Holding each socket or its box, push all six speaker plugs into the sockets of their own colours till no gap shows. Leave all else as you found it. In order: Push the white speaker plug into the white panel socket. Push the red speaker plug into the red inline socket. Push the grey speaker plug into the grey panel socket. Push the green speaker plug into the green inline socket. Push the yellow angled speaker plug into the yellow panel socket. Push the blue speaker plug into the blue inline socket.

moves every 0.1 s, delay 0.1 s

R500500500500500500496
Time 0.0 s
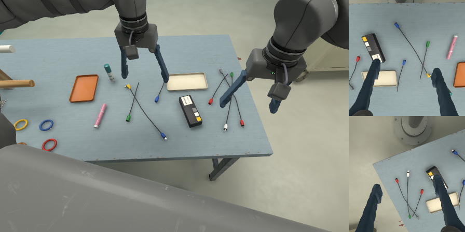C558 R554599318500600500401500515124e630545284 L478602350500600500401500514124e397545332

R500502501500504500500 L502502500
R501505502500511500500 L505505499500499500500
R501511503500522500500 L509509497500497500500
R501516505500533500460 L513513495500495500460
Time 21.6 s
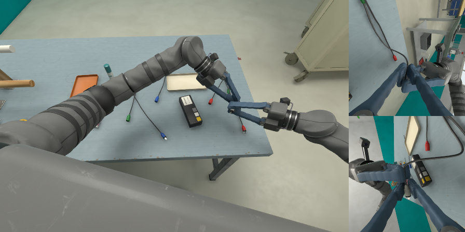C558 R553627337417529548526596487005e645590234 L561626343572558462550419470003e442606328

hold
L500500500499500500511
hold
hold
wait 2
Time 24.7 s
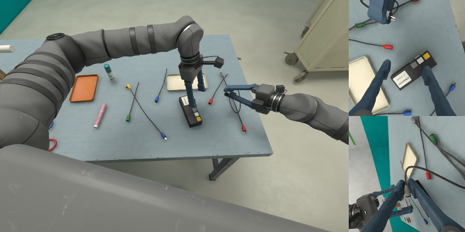C558 R554630361434541563531591474005e643581253 L525636355521597488449501414078e430573342

R489502520499503499500 L484512501512542509500
R489502521499504500500 L485512501511543510500
R490502519499504500500 L487510501509539509500e512484504
R492501515499503500500 L489508501507533508500
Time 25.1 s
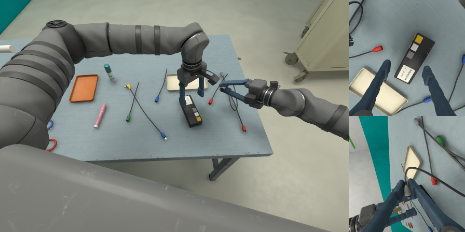C558 R550631367436542564531591472005e641580260 L520640355507600496415504447078e433566344

R495501511 L492506501504523506500
L495503500502513504500
R499500503
hold
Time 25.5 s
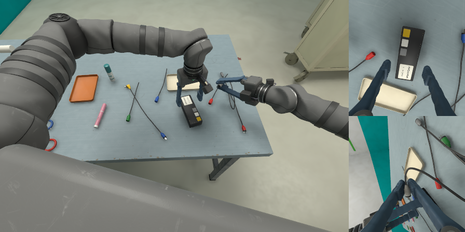C558 R549631371437542565530591470005e638582263 L518642355500600499405500470078e436563345

L500500500
hold
L500502500500500500494
L500509500
L500517501
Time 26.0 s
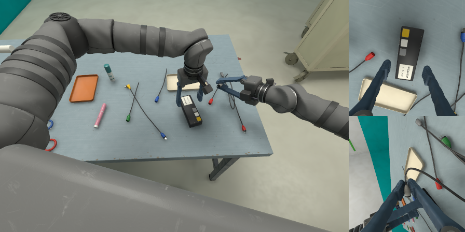C558 R549631371437542565530591470005e638582263 L518643355500600500404500471078e436563345

L501525501
L501529501
L500525500
L500518500
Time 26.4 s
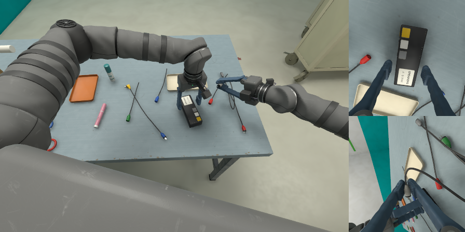C558 R549631371437542565530591470005e638582263 L518650355500600499404499471072e437566344

L500510500
hold
hold
hold
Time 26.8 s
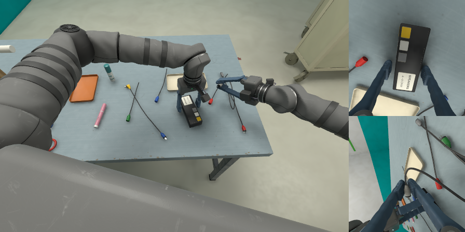C558 R549631371437542565530591470005e638582263 L518653356500600500404500471072e438569344

L500500500500500500460
L500500500500500500460
L500500500500500500460
L500500500500500500460
L500500500500500500490
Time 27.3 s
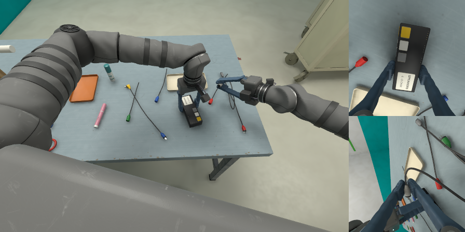C558 R549631371437542565530591470005e638582263 L518653356500600500404500471055e438569344

L500500500500500500490
L500500500500500500490
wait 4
R495502496 L500489500
R489503492 L500477499499498499500
R481505487 L498464498495492495500
R476505483 L496460496488485490500
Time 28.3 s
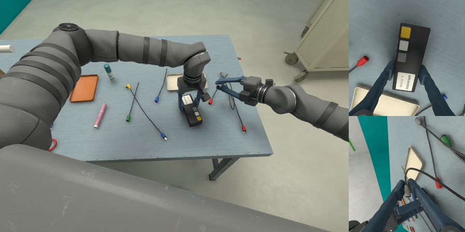C558 R547631370437542565530591470005e638584263 L518651355500600500404500471055e437568344

R473506480500501500500e491529489 L494469494481478486500
R473504478 L493481492475474483500
R479502481 L493493492471471483500
R485501486 L495497494470472484500
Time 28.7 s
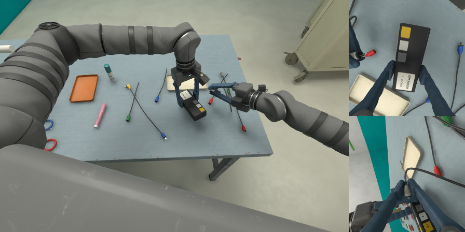C558 R539633364438543565530590470005e635592260 L517641354514598484413505452055e427568343

R490500491 L499499499477479489500
R493500494 L503499504486488493500
L504500504e501510497
L503500503
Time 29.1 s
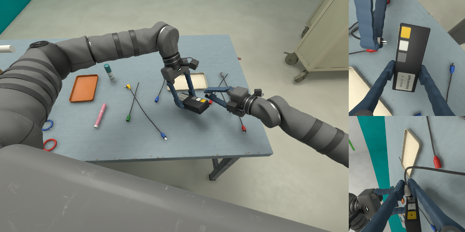C558 R535633360438542566530591470005e634597258 L516640353534587465428500430055e419577339

R499500499
hold
hold
hold
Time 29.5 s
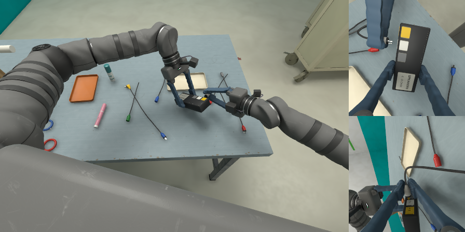C558 R535633359438542566530591470005e634597257 L516640353535586464429500429055e419578338

R499501498498501497500
R497502497496502495500
R496502496495503493500
R497502496494503492500
R498501497
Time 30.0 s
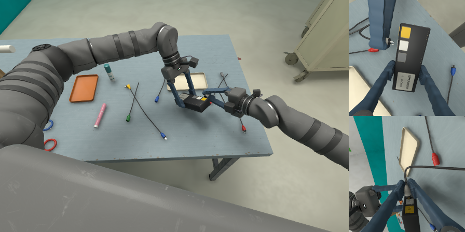C558 R534634359440547565533588467005e633598258 L516640353535586464429500429055e419578338

hold
hold
hold
hold
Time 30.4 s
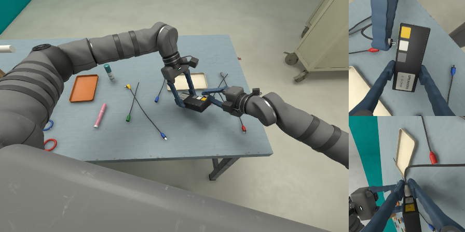C558 R533634358444552564537585463005e632597260 L516640353535586464429500429055e419578338

R499501500500501500500
R499501499
R498501498
R498500497
R497500496
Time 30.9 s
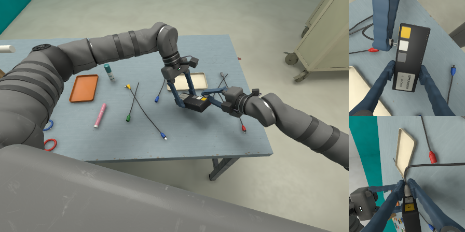C558 R533634358445552565537585463005e632598260 L516640353535586464429500429055e419578338

R496500496
hold
hold
hold
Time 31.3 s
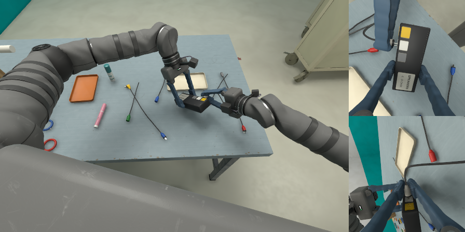C558 R533634357445552565537585463005e632599260 L516640353535586464428500430055e419578338

R497500497
R496500496
hold
R496500497
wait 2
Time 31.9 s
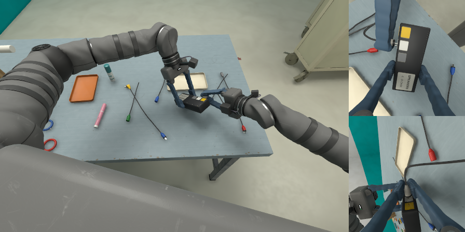C558 R532634356445552565537585463005e632599260 L516640353535586463428500430055e419578338

R496500497 L502499502500498501500
R495500496 L502499502500497501500
R494500495
R493500494 L502500502499496501500
R493500494
R492500494 L502500503499496501500
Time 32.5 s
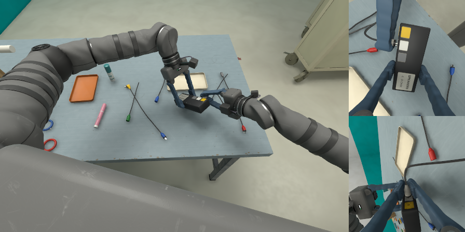C558 R532634356445552565537585463005e631600259 L516640353535586463429499430055e419578338

R492500493 L502499504499496501500
R491500493 L503499504500495501500
hold
L503499504500496501500
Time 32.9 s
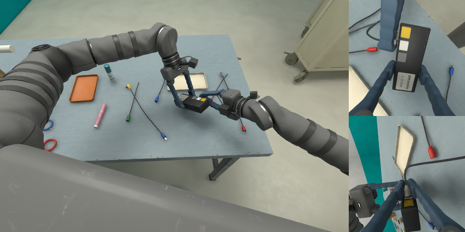C558 R531634355446553566537585462005e631600259 L516640352535586463430498429055e419578338

hold
hold
hold
R497500497500500500500 L501499502500498500500
R499500499e501498502 L500500501500499500500
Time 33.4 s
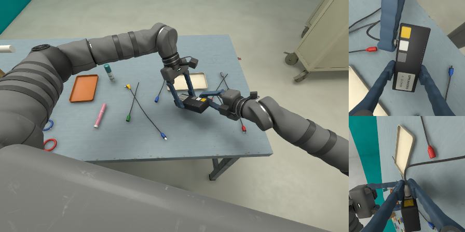C558 R531635355446553565537585462005e631600259 L516640352535586463430498429055e419578338

R500500500 L500500500500500500500
R501501501
R502500502
R502500502
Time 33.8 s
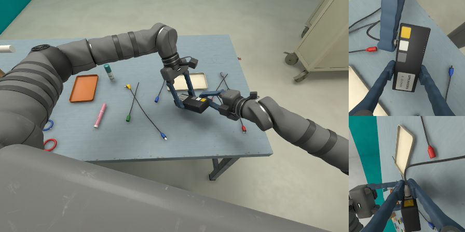C558 R531635355446552565537585462005e631600259 L516640352535586463430498429055e419579338

hold
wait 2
R499500499
R498500497500501499513
R498500498
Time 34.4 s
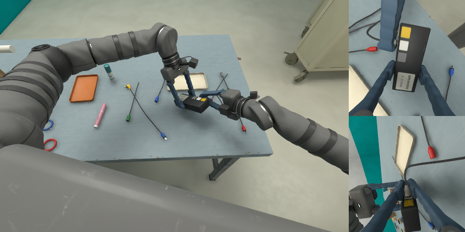C558 R531635355445552565537585462005e631600260 L516640352535586463430498428055e419578338

R500500499500500500500
R505497498
R513493496
R525485493
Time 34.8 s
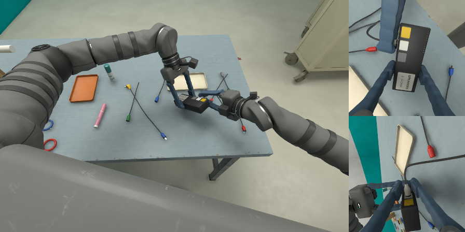C558 R531634355446553566537585462019e631600259 L516640352535586463430498429055e419578338

R535481491499500499500e525471482 L500500500501500500500
R537485489495500495500e525464488 L501500501504503502500
R535494487488500490509e520460500 L501500502509508503500
R536502482480500483500e514455513 L502501503516514506500
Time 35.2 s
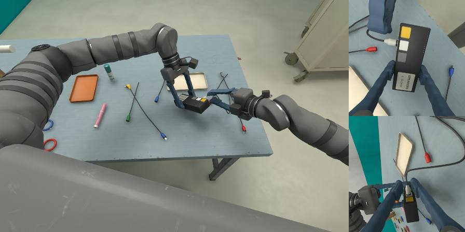C558 R540630352447554565538584461019e638593254 L516640352534587464430498429055e419578338

R543506476472500477500e509450523 L503502504521519509500
R548507470467500473500e504447530 L504502505524523512500
R552507467464500471500e498448535 L504504505524525514500
R552507466463500470500e491450540 L504509506522526515500
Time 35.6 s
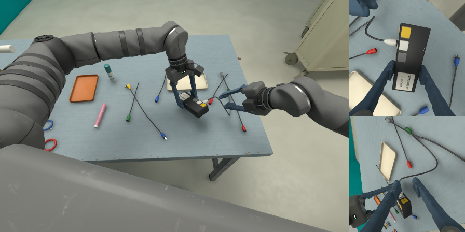C558 R553631346461578549553562443028e642578259 L517641353521595477418505443055e424572341

R551505467464500471500 L503516506520524515500
R545503472468500474500 L502522504514518511500
R536501477475500479500 L501524502508510507500
R522500485483500486500 L500519501
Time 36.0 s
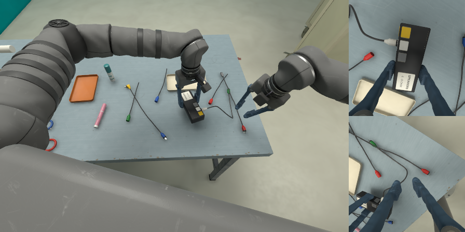C558 R569633335488598515566519427028e639564270 L518645355502600496405501468055e435566344

L500511500
R505500497
hold
hold
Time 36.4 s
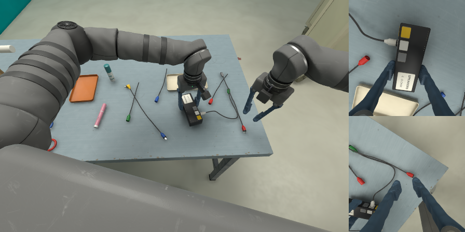C558 R575633332500600500567500426028e636559275 L518650355500600499404499471055e437567344

L500500500
L500501500
L500503500
L500506500
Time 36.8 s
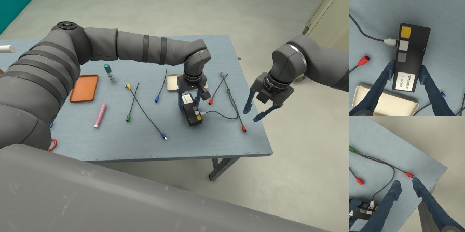C558 R575633332500600500567500426028e636559276 L518650355500600499404499471055e437567344

L500507500
L500508500
L500507500
L500506500
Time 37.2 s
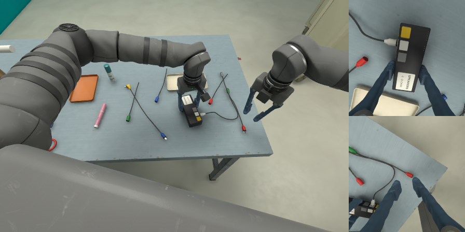C558 R575633332500600500567500426028e636559276 L518653355500600499404499471055e437569344

hold
hold
hold
hold
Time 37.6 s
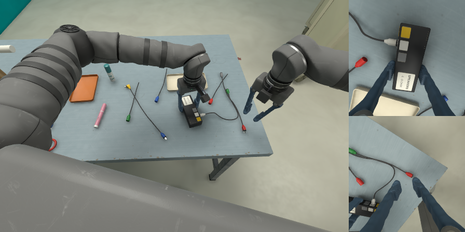C558 R575633332500600500567500426028e636559276 L518653355500600499404500471055e438569344

hold
hold
L500501499500500500523
L500500499
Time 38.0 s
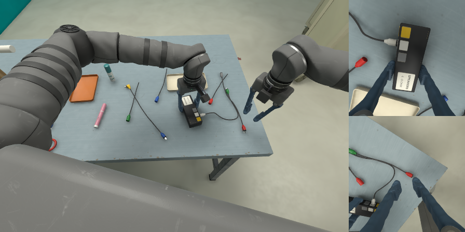C558 R575633332500600500567500426028e636559276 L518653355500600499404500471055e437569344

hold
hold
hold
hold
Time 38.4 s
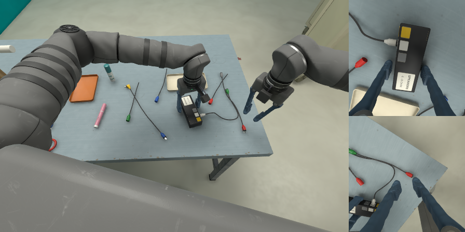C558 R575633332500600500567500426028e636559276 L518653355500600499404500471078e437569344

hold
hold
hold
R500503500500494500500 L500489500
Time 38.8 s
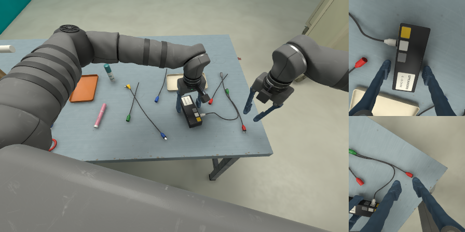C558 R575633332500600500567500426028e636559276 L518653355500600499404500471078e437569344

R500506500500487501500 L502478501500502500460
R500511499500477502500 L511467505500509501460
R500514499501469503500 L523465510501518502460
R500517498501464503500 L537475516501528503460
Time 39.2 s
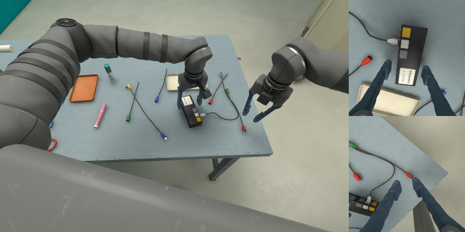C558 R575635332499600500578500437028e636559276 L519647356500600500403500476064e438566345

R500518498501462503500 L546488519501536503477
R500518498501462503500 L552500522500541504500
R500517499502463503500 L553506523501541504500e568498491
R501515499502467503500 L547507520501536503500
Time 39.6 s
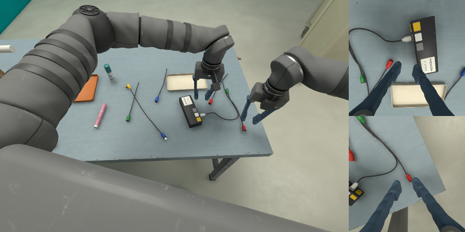C558 R575641331496600500596504474028e637560275 L534643362496600501401496514028e454559345

R500512499502474503500 L537506516501529502500
R500507499501484502500 L523504510501519501500
R500504500501492501500
R500501500
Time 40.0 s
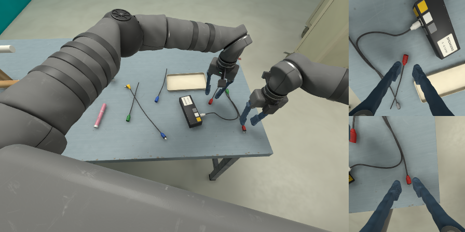C558 R576643328493600500600507502028e639560272 L546643364494600503410493543028e472558338

hold
L500500500500500500500
L500500500
hold
hold
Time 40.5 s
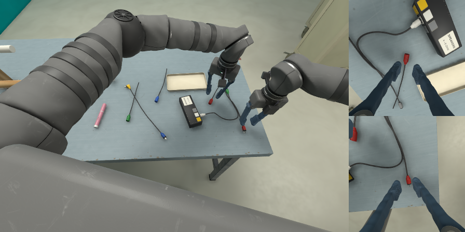C558 R575645331493600500600507503028e637561273 L546645367494600503411493545028e472559341

R500508500500500500493 L500509499500500500493
R501517500499499500500 L500518499
R501526500 L500527499
R501529500 L500530499
R500525500 L500525499
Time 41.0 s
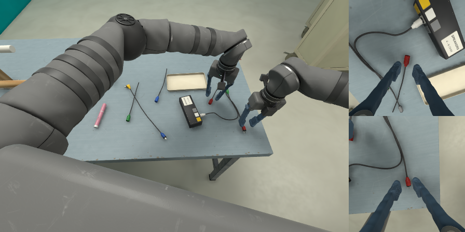C558 R575649331493600499600507503027e637563274 L546649367494600503411493545026e473562341

R500518500 L500518499
L500509500
hold
R500502500
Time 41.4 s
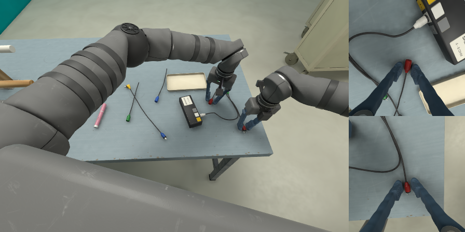C558 R575655331493600499600507503021e636567274 L546656366493600503411493545021e474566340

hold
R500501500500500500479 L500501500500501500479
R500500500
hold
